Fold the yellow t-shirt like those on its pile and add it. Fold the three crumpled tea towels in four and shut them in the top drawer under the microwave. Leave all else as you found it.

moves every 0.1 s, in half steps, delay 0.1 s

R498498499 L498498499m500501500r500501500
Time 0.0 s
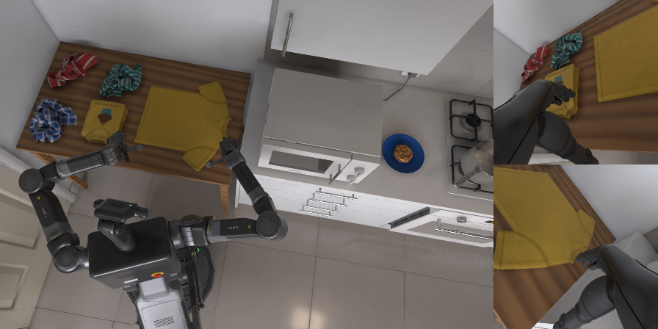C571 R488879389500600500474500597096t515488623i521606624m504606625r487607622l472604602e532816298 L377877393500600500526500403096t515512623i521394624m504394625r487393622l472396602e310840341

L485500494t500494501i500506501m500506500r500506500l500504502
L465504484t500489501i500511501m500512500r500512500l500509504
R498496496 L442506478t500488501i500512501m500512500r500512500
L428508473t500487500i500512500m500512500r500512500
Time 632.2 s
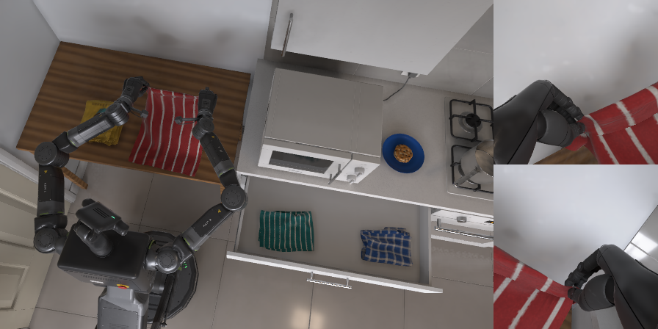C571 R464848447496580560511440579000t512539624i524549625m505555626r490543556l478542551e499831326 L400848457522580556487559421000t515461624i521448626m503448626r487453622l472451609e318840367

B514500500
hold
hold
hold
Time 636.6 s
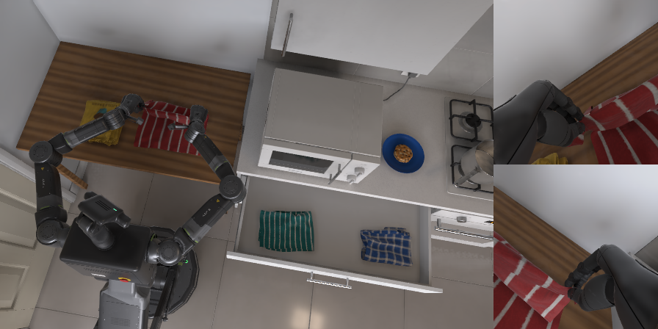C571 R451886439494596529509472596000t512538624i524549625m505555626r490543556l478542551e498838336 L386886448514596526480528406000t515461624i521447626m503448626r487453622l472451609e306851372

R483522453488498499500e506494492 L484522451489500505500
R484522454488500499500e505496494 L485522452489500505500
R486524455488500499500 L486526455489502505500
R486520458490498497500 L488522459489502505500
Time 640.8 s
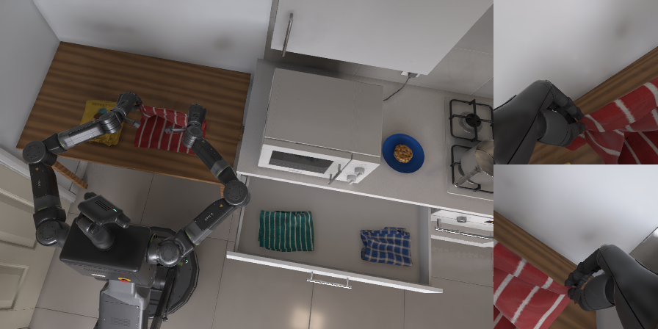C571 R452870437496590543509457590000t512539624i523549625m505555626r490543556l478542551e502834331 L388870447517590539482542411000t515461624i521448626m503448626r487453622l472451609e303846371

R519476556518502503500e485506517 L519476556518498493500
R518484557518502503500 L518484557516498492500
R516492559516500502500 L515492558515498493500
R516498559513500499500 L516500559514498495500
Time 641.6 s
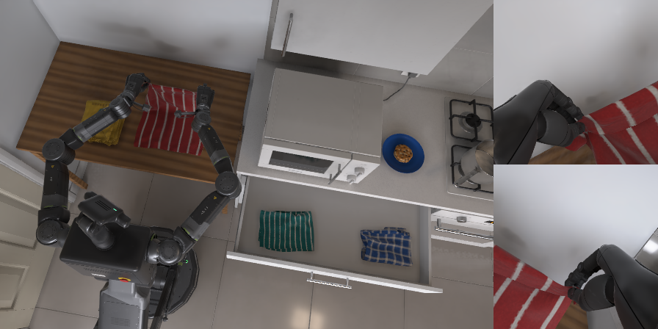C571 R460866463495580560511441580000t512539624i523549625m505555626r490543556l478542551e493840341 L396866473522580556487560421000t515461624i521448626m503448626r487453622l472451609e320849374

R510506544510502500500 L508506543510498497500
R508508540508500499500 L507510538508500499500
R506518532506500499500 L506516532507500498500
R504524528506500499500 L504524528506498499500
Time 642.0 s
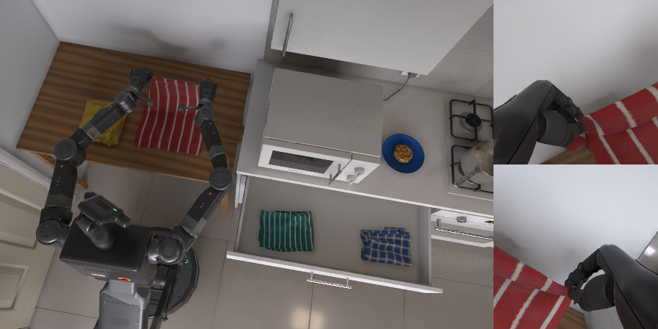C571 R462868473496576565511436576000t512539624i523549625m505555626r490543556l478542551e486844347 L398868482523576561488564424000t515461624i521448626m503448626r487453622l472451609e330852375

R503530522506502499500 L502530524506498499500
R503526520 L503526517
R501514508503500500500 L500516507
R499502502
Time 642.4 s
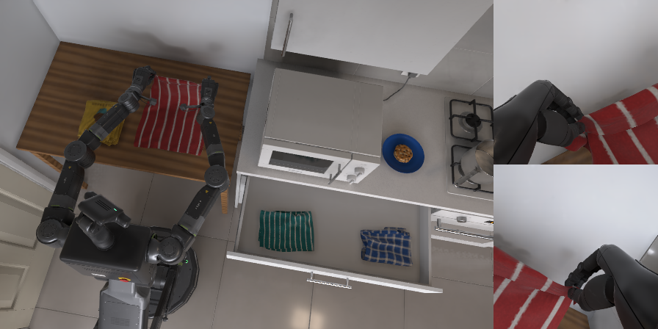C571 R463874478497574567512434574000t512539624i523549625m505555626r490543556l478542551e481850350 L399874488523574563489566426000t515461624i521448626m503448626r487453622l472451609e338855375

hold
L498496496
hold
hold
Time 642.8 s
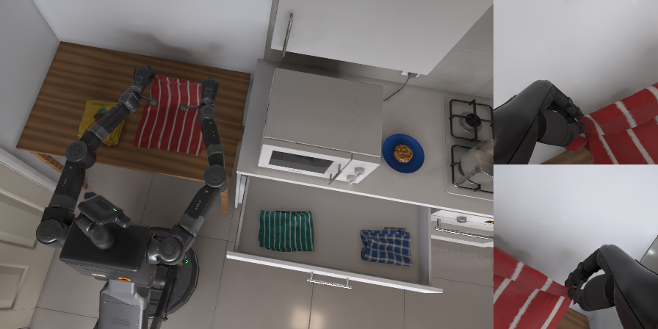C571 R463874478497574567511433574000t512539624i523549625m505555626r490543556l478542551e480851350 L399874488523574563489567426000t515461624i521448626m503448626r487453622l472451609e339856374

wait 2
L496496495
R496496495 L496496495
L496496495
R498496496
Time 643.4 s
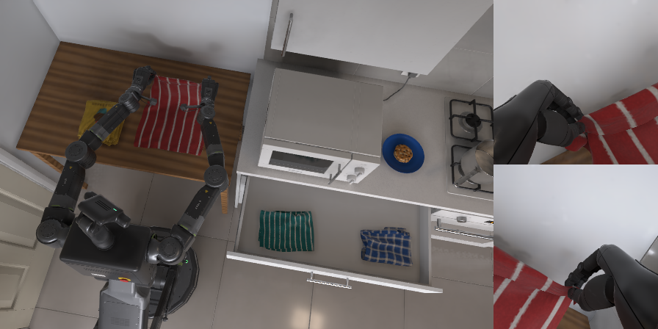C571 R463874478497574567511433574000t512539624i523549625m505555626r490543556l478542551e480851350 L399874488523574563489567426000t515461624i521448626m503448626r487453622l472451609e339856374

hold
hold
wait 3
R495490489e503490500 L497490488
R494484481 L494484478
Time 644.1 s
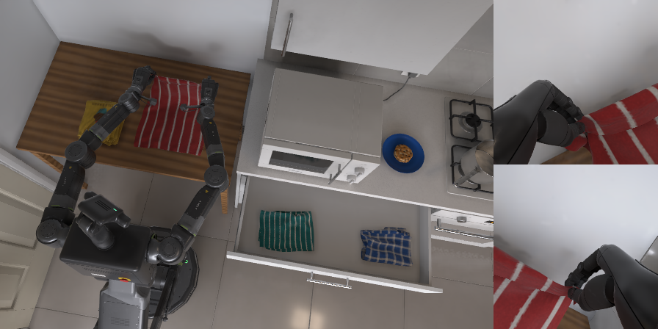C571 R463874478497574567511433574000t512539624i523549625m505555626r490543556l478542551e481850350 L399874488523574563489566426000t515461624i521448626m503448626r487453622l472451609e339856374

R493478472497500500500 L490478473497500500500
R491478469 L491478469
R490478466497500500500 L490480466e464486501
R490482463497500500500 L490484463497500500500e461488499
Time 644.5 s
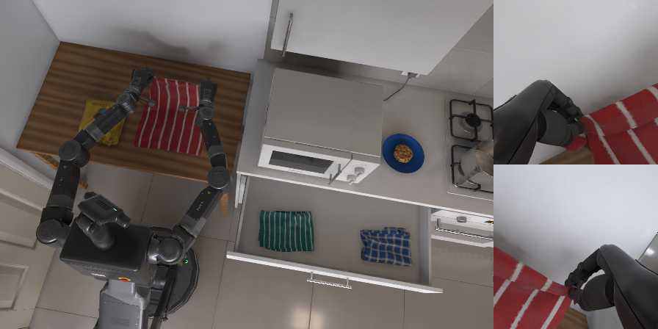C571 R462871473496575566512434574000t512539624i523549625m505555626r490543556l478542551e485847348 L398871483523575562489566425000t515461624i521448626m503448626r487453622l472451609e332855375

R489484460496500499500 L488484462496502502500
R488490459496500499500 L488490459494502501500
R487494456494498501500 L486492455494500501500
R485496452494498501500 L485496452494500501500
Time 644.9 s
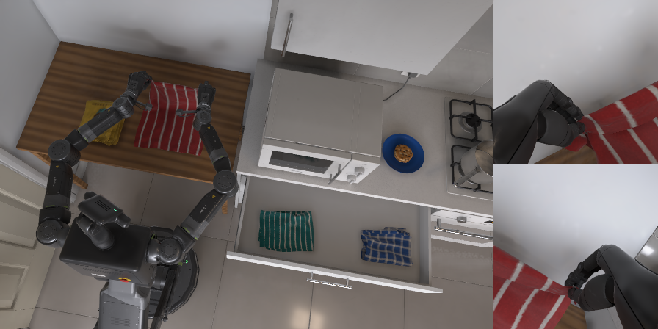C571 R460868466497576565512436576000t512539624i523549625m505555626r490543556l478542551e491845343 L396868476523576560488564424000t515461624i521448626m503448626r487453622l472451609e323853375

R485494452494500501500 L485496452494502501500
R484494451494500501500e521484478 L485496452494502501500
R484496451493498500500 L485496452494500501500
R485498452493498500500 L485496452493500502500
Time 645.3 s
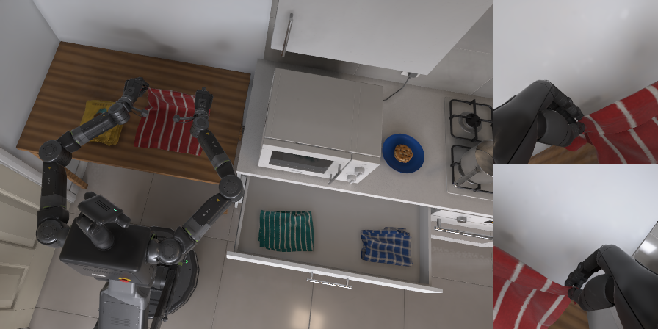C571 R457868456496579562512439579000t512539624i523549625m505555626r490543556l478542551e497843338 L393868466522579557488561422000t515461624i521448626m503448626r487453622l472451609e314853373

R484500454494500498500 L485500452e470492493
R486504455494500498500 L486504455495502504500
R485508457 L486510458
R487510461496498499500 L487512461495500504500
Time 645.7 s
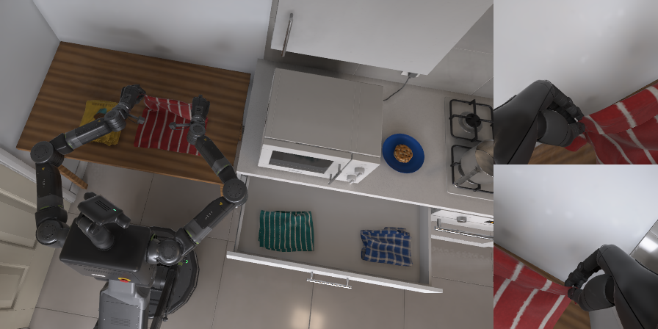C571 R455868446496581558511443581000t512539624i523549625m505555626r490543556l478542551e501841334 L390868456521581554486558419000t515461624i521448626m503448626r487453622l472451609e307852372

R486514462494500498500 L488516462495500504500
R487516463 L489514465
R488518466497500498500 L488518466496500502500
R490516470497498498500 L488516469496500502500
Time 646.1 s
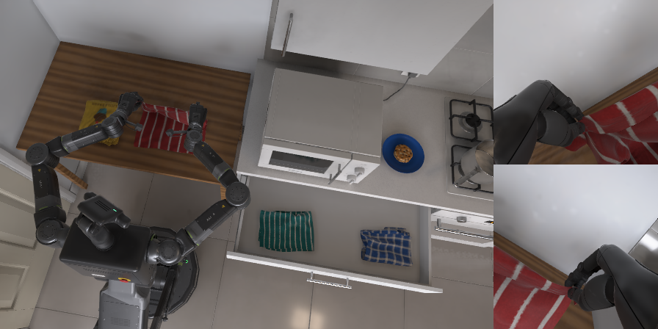C571 R452872439497583555510445583000t512539624i523549625m505555626r490543556l478542551e503842331 L388872448520583552485555418000t515461624i521448626m503448626r487453622l472451609e302853370

R489514475497498498500e504498495 L492514474
R491512479 L491512479499500502500
R495504486498500499500 L495506486
R498502493 L498502493499502502500
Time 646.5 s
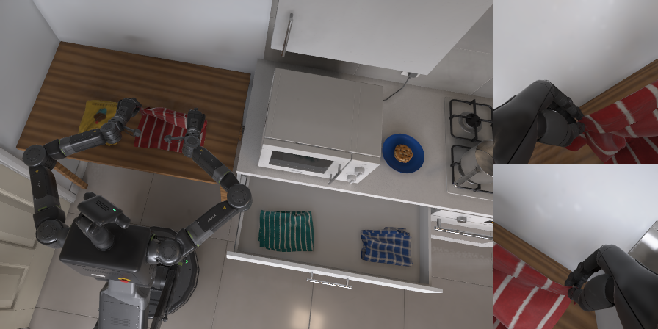C571 R450875434497584554509446584000t512539624i523549625m505555626r490543556l478542551e505842329 L386875443519584551484553417000t515461624i521448626m503448626r487453622l472451609e299855369

hold
hold
hold
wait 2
R500498500 L500498500
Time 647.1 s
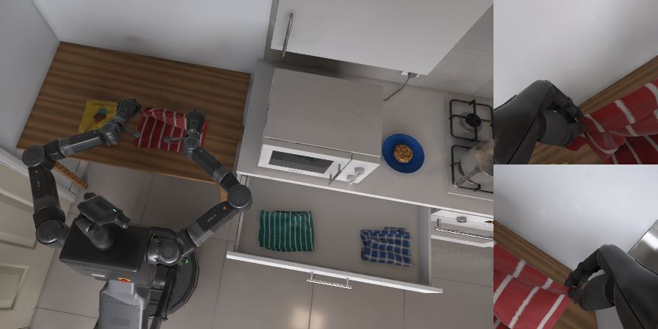C571 R450876433498585553509447584000t512539624i523549625m505555626r490543556l478542551e505842329 L386876443518585550483553417000t515461624i521448626m503448626r487453622l472451609e299855369

hold
hold
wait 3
R503488510502500501500 L503488510501500498500e509490504
R506478522 L506478522e517486507
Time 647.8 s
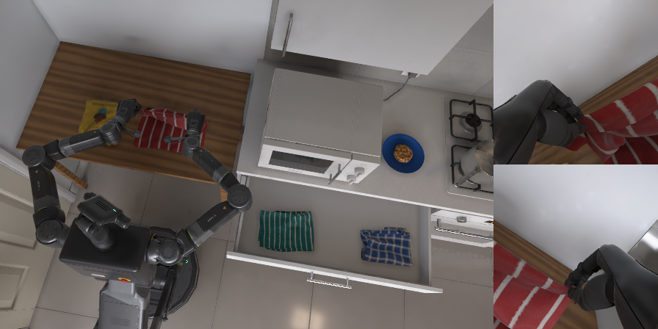C571 R450876433498585553509447584000t512539624i523549625m505555626r490543556l478542551e505843329 L386876443518585550483553417000t515461624i521448626m503448626r487453622l472451609e299855369

R511472533503500502500 L509472531504498498500e523486509
R510472537504500501500 L510472537505498496500
R514472542506502502500 L511472543505500496500
R513472547506502502500 L513472547504500495500
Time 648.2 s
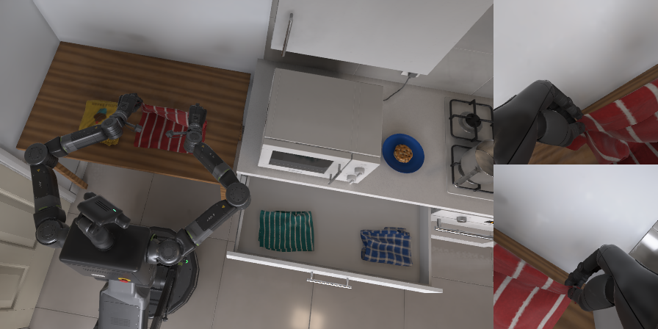C571 R452871439497583555509446583000t512539624i523549625m505555626r490543556l478542551e503841331 L388871449519583552485555418000t515461624i521448626m503448626r487453622l472451609e303852370

R515478551506500502500 L514476552505500496500
R515482553506500502500e474498528 L514482555505500496500
R518490557506500502500e472500529 L516490556507500498500e546498511
R516494559507502500500e468506531 L518494557508498496500e552500511
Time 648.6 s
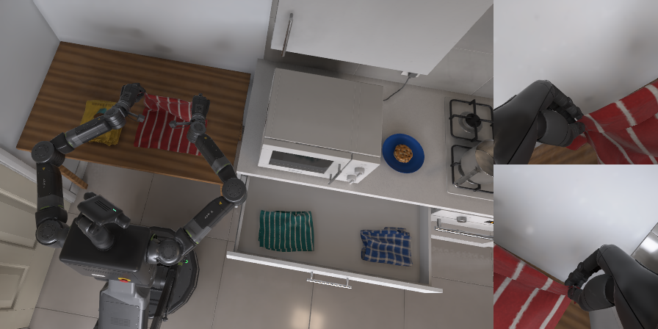C571 R455867450496581558511443581000t512539624i523549625m505555626r490543556l478542551e499841336 L391867460521581554486557419000t515461624i521448626m503448626r487453622l472451609e310851373

R519498559508502499500e466512532 L519498559508498496500e557502510
R519506559508500499500e462516534 L518506560507500498500
R518508557507500500500 L515508558508500499500
R514508552507500500500 L512508551
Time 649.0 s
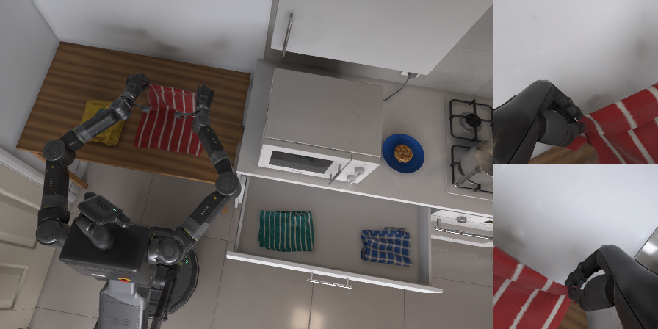C571 R460868463496579562511439578000t512539624i523549625m505555626r490543556l478542551e492842342 L395867473523579557488561422000t515461624i521448626m503448626r487453622l472451609e321851375

R508514543 L509514541506498499500
R506516536506502499500 L506516536
R502520528503502500500 L502522528
R502524521 L501524523
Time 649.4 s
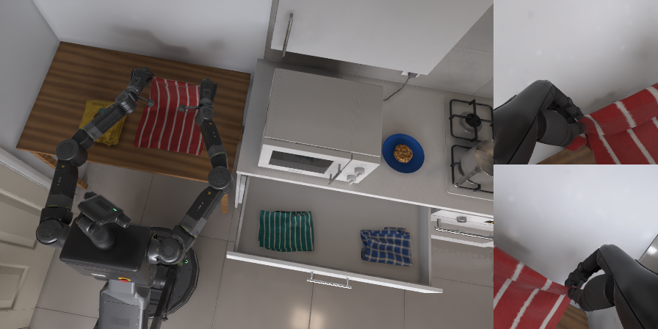C571 R462870473496576564511436576000t512539624i523549625m505555626r490543556l478542551e484846348 L398870483523577560488564424000t515461624i521448626m503448626r487453622l472451609e332853375

R500512510 L500514510
R499504502
L498496496
hold
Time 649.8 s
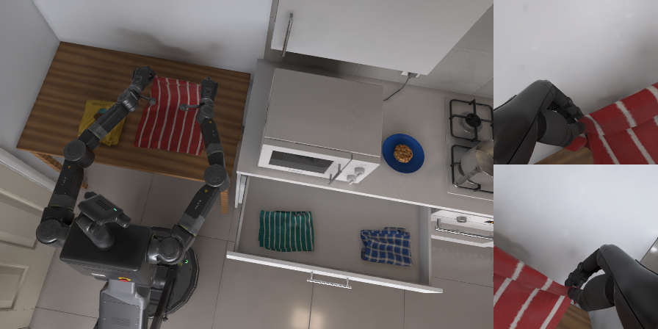C571 R463874477496576564512436576000t512539624i523549625m505555626r490543556l478542551e481848350 L398874487522576560488564424000t515461624i521448626m503448626r487453622l472451609e338854375

hold
hold
hold
L496498495
R498496496
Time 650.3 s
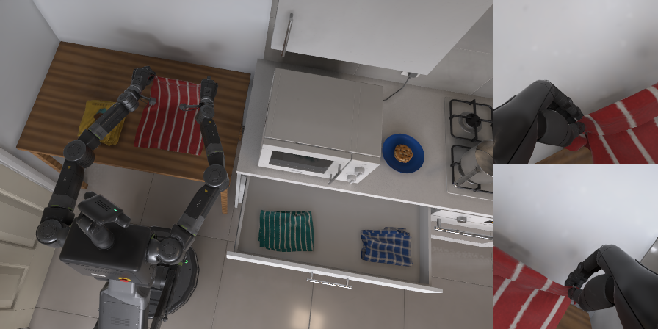C571 R463874477496576565512436576000t512539624i523549625m505555626r490543556l478542551e481848350 L398874487522576561488564424000t515461624i521448626m503448626r487453622l472451609e338854375

L496498495
hold
hold
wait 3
R497496488497500500500 L495496486497500500500
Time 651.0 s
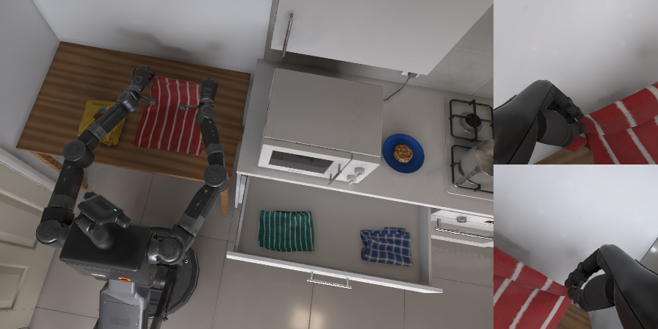C571 R463874477496576565512436576000t512539624i523549625m505555626r490543556l478542551e481848350 L398874487522576561489564424000t515461624i521448626m503448626r487453622l472451609e338854375

R494496478493498500500 L493496475493502500500
R491496471490498500500 L489496467489502502500
R489498467487498501500 L489498465488502503500
R488500466487498501500e513472489 L489500465488502503500
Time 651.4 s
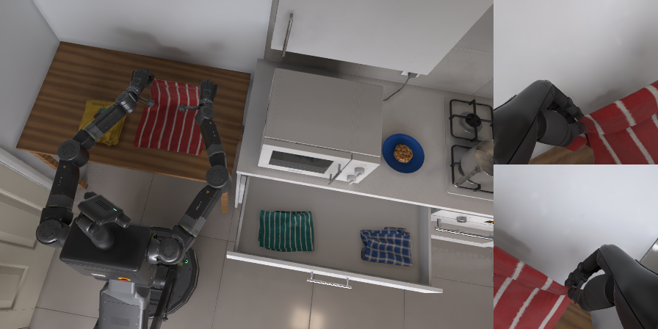C571 R461874473495579561511440579000t512539624i523549625m505555626r490543556l478542551e483846349 L397874482522580556487559421000t515461624i521448626m503448626r487453622l472451609e332854375

R490500463484500501500 L487500463488502503500
R488502462484500501500 L487500461485502504500e470484500
R488500462483498500500 L488500459482502504500e476480500
R487504463483496500500 L488504459482502504500
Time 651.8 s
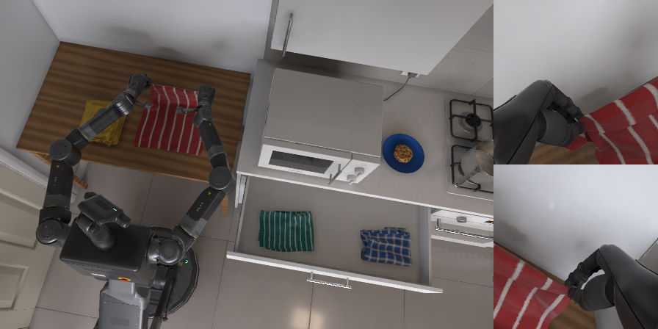C571 R459875465495585552511449585000t512539624i523549625m505555626r490543556l478542551e487840346 L395875474521585548485551415000t515461624i521447626m503448626r487453622l472451609e325852375

R487506463480498500500 L487508461484502505500
R486516462480498500500 L486516462482502507500
R484520464481498499500 L486520462481502506500
R484528464481498499500 L487528461481502506500
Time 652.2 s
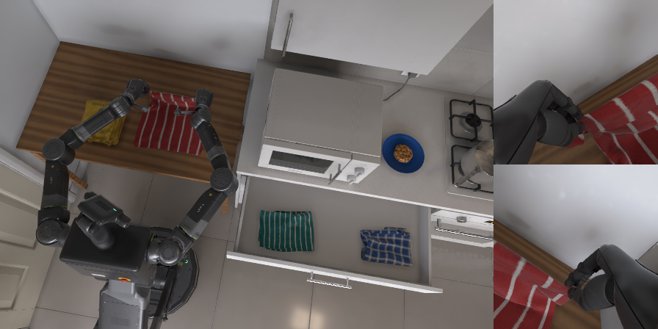C571 R457878458494591540510461591000t512539624i523549625m505555626r490543556l478542551e489836344 L392878466518591537482540410000t515461624i521447626m503448626r487453622l472451609e320850374

R483530465480498497500 L486532462481502509500
R483534465478498499500 L486534462481502509500
R483534465478498499500e493494502 L486534462480502507500
R484534464478498499500e493494502 L486534462480502507500
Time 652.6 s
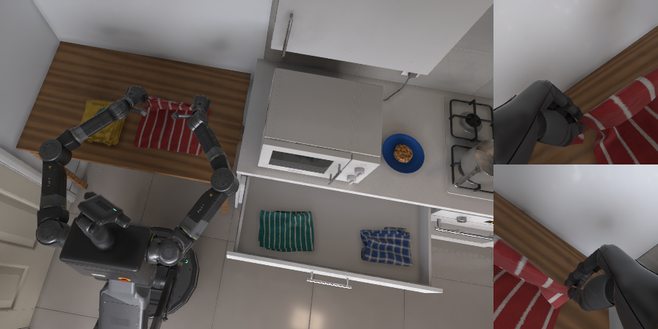C571 R454885451494596526508474596000t512539624i523549625m505555626r490543556l478542551e490836343 L390885458513596524479526406000t515461624i521447626m503448626r487453622l472451609e316850374

R484528464480498497500e494500505 L484532464480500507500
R484532464478498499500 L486530465480500507500
R486532468478500499500 L488530466480502507500
R487528471478500499500 L488528469480502507500e500498500
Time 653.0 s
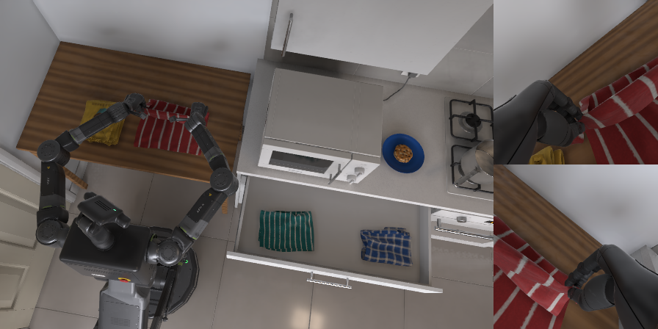C571 R451892443495599511507489599000t512539624i523549625m505555626r490543556l478542551e489836343 L387892451508599510478511403000t515460624i521447626m503448626r487453622l472451609e314851374

R485528469480498497500 L486530468480502507500
R487526471480498497500 L486526468482500507500
R487526471481498499500 L488526469482500507500
R488526472481500499500 L488524472482500507500
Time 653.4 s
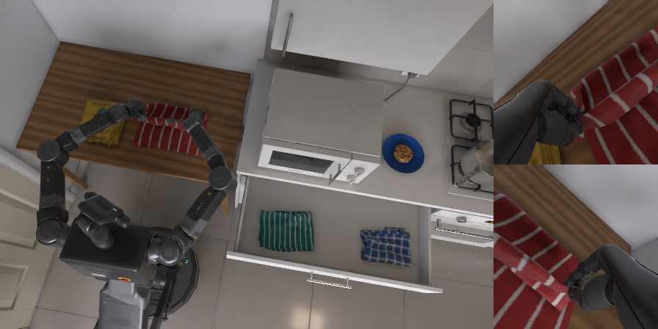C571 R449899437496600497506504600000t512539624i523549625m505555626r490543556l478542551e488837345 L384899444503600496477497403000t515460624i521447626m503448626r487453622l472451609e313852373

R488524472482500497500 L490524473485502507500
R489522475485500497500 L492522474488502506500
R489520477487500498500e487500508 L490520476488500506500
R491516479487500498500 L491516479488500506500
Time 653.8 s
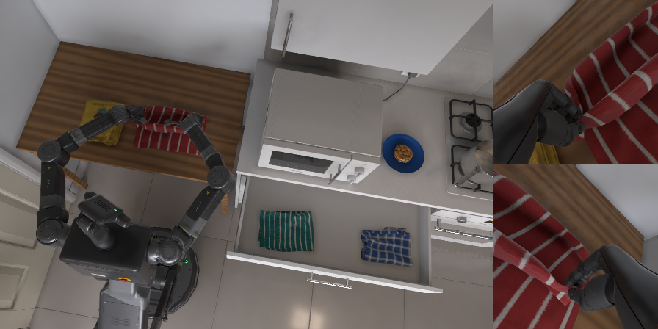C571 R446904431498599485506515599000t512538624i523548625m505555626r490543556l478542551e486838346 L382904438498599486476486404000t515460624i521447626m503448626r487453622l472451609e313853373

R493510482490500497500 L494514481489500505500
R495508486 L497508488
hold
hold
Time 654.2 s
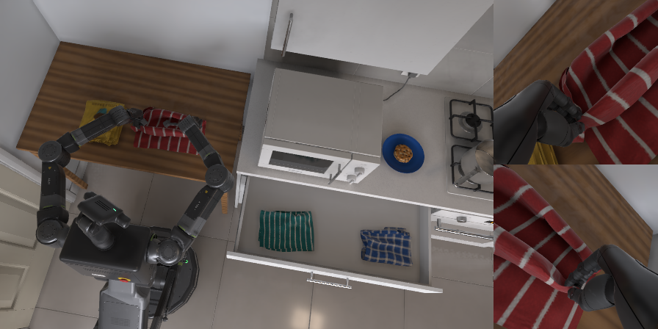C571 R445907428499598479506521598000t512538624i523549625m505555626r490543556l478542551e484838347 L381907435496598480477479405000t515460624i521447626m503448626r487453622l472451609e314854373

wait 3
L500498500
hold
hold
L500496497
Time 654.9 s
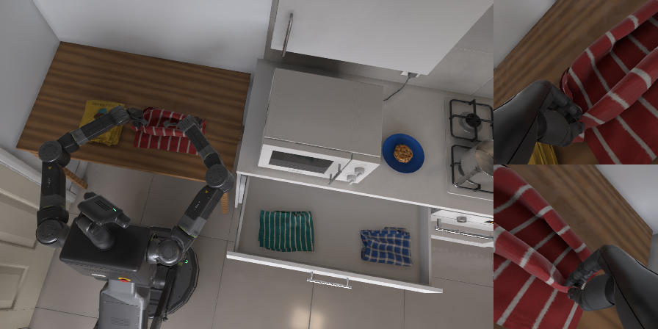C571 R445907428499598479506521598000t512538624i523549625m505555626r490543556l478542551e484838347 L381907435496598480477479405000t515460624i521447626m503448626r487453622l472451609e314854373

hold
R500496497 L500494500
R500486500506500499500 L502486501506500499500
R503474502512500501500 L504474505511500498500
R505464504516500502500 L502464507516500495500
R506462502517500500500 L503462510518500493500
